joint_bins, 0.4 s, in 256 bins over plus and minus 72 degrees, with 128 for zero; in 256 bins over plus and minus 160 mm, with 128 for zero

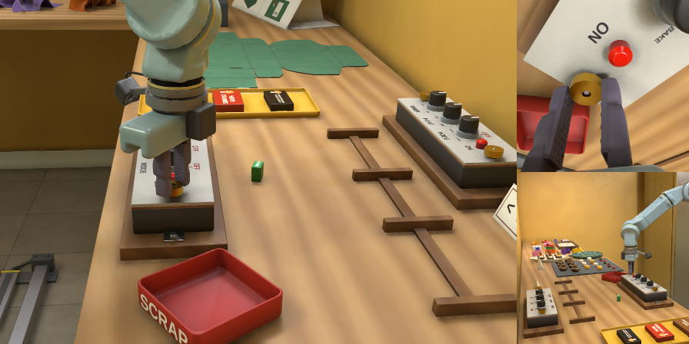R joints 10 31 -3 98 -14 59 7, 568 -106 81, 0 0 -100, 59 81 0, 24. Torso joints 430. Camera 571 -777 398, 12 90 -42, 99 -12 3

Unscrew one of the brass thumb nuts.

143 127 149 132 114 127 53 52 128
